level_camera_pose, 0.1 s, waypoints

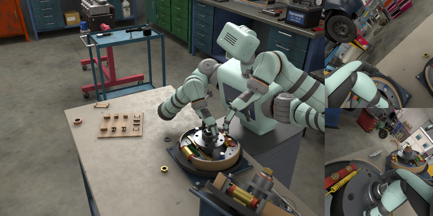R 162 696 944, 1 100 0, 44 0 -90, 61, tips 12 2 104, 21 76 106, 5 75 106. L 215 516 756, 0 100 0, 85 0 53, 81, tips 13 10 103, 18 -89 104, 3 -90 105. Base. Camera 814, -2 51 86, 100 3 0
R540674486501600500544500410061t500500500i500500500m500500500 L554629439500600500585500553081t500500500i500500500m500500500 B500500500

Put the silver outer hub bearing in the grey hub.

R540674486501600500544499410070t500497501i500505500m501505500 L554629439500600500584500554081
